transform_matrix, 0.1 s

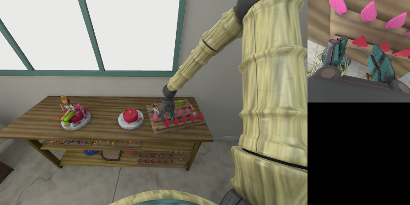R 647 -308 109, -3 0 -100, -11 -99 0, 62. Base. Head -19 38. Camera 132 -29 702, 75 -25 -61, -32 -95 0
matrix: 0.993 -0.113 -0.027 0.647 -0.113 -0.994 0.004 -0.308 -0.027 -0.001 -1.000 0.109; gripper: 0.062
base: 0.000 0.000 0.000
head: -0.329 0.660

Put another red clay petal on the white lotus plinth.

matrix: 0.996 -0.087 -0.030 0.646 -0.087 -0.996 -0.005 -0.310 -0.029 0.007 -1.000 0.106
